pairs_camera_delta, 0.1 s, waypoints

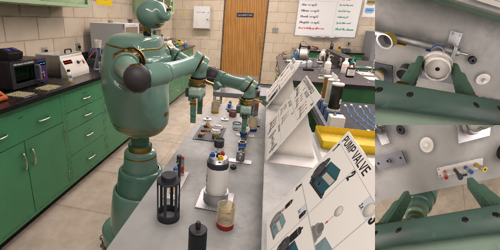R 37 -39 1223, -3 94 34, -25 32 -91, 110. L 272 17 1453, -3 94 34, -24 32 -92, 55. Base. Camera 645, 3 -94 -33

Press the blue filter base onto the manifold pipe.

R: position x=+0 y=+0 z=+0 rotation rx=-0.3 ry=+0.0 rz=+0.2 | L: position x=-1 y=+26 z=+9 rotation rx=-0.4 ry=+0.5 rz=-0.1 grip=-10 | base forward=+0 left=-1 turn_left=+0.0
